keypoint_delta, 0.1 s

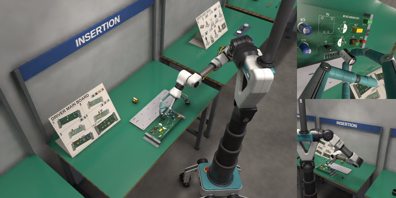R 95 1413 1241, -48 75 -46, -69 -64 -32, 45, tips 0 53 154, 16 7 202, -15 6 202. Base. Camera 1513, 0 71 70, 100 0 0

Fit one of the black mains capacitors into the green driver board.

R488522474483492506518510496t500500500i493498498m507499498
